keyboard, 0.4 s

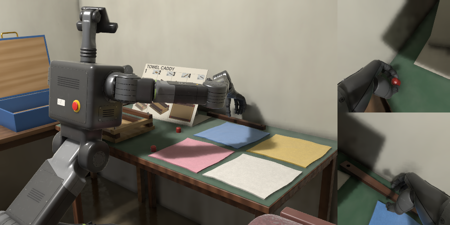R 311 535 1741, 2 100 3, 73 -3 68, 43, tips 15 18 125, 21 76 126, 4 75 126, -12 73 121, -28 78 110. L -169 571 2166, 0 100 0, -91 0 -42, 14, tips 14 -32 124, 25 -61 126, 5 -61 125, -10 -43 56, -22 -42 51. Base. Camera 1349, -1 29 96, 100 3 0

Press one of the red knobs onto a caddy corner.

R> d3 f3 w5 x19 thumb 1 7 -2 index 0 -5 -1 middle 0 -3 -1 little 0 -1 0 L> x14
